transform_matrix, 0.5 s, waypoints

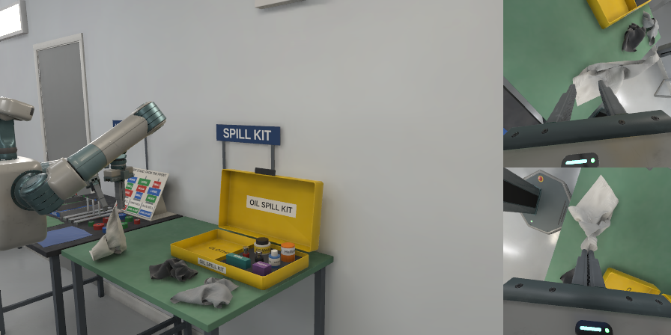R 473 -15 251, 0 0 -100, 97 26 0, 2. L 525 222 198, 3 -58 -81, -42 -74 52, 51. Base. Camera -453 -1617 697, 73 66 -16, 67 -74 -1
right matrix: -0.257 0.966 0.000 0.473 0.966 0.257 -0.001 -0.015 -0.001 0.000 -1.000 0.251; gripper: 0.002
left matrix: 0.907 -0.420 0.026 0.525 -0.329 -0.745 -0.581 0.222 0.264 0.518 -0.814 0.198; gripper: 0.051
base: 0.000 0.000 0.000

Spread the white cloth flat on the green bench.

right matrix: -0.243 0.970 0.000 0.484 0.970 0.243 0.000 -0.015 0.000 0.000 -1.000 0.309; gripper: 0.000
left matrix: 0.725 -0.682 0.097 0.524 -0.411 -0.541 -0.734 0.218 0.553 0.493 -0.672 0.200; gripper: 0.054
